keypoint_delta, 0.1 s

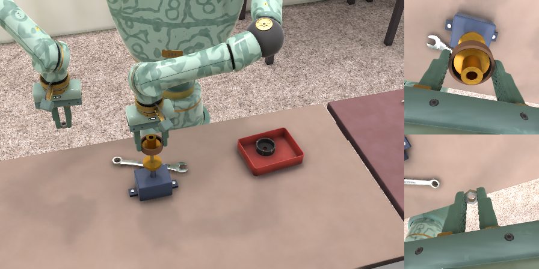R -324 983 1044, 0 100 0, -98 0 -18, 16. L -97 1011 1004, 1 100 0, -96 0 -29, 57. Base. Camera 1192, 2 70 72, 100 -3 0

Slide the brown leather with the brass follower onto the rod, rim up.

R500500500484500497516500503 L500508500506500501495500497 B500500500
